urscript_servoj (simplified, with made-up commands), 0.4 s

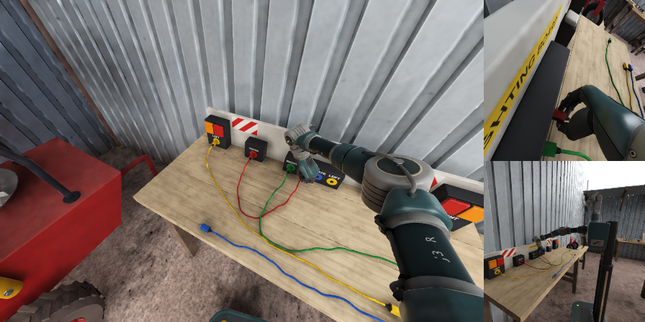R joints 83 13 -107 48 -98 90 -23, 661 -131 45, 20 16 -97, -44 -86 -24, 13, tips 15 33 124, 24 62 125, 6 60 124, -10 43 56, -22 42 51. Torso joints 726. Base. Camera 132 16 629, 68 16 -71, 22 -97 0
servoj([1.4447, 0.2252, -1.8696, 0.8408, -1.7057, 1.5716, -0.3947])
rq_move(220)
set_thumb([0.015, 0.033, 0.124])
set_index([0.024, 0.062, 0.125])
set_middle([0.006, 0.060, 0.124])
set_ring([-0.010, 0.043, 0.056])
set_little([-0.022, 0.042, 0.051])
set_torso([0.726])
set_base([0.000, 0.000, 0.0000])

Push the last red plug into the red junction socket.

servoj([1.4426, 0.1875, -1.8643, 0.7633, -1.7013, 1.5765, -0.4371])
rq_move(254)
set_thumb([0.018, 0.056, 0.115])
set_index([0.022, 0.048, 0.120])
set_middle([0.006, 0.050, 0.120])
set_little([-0.021, 0.042, 0.051])
set_base([0.000, 0.000, 0.0003])
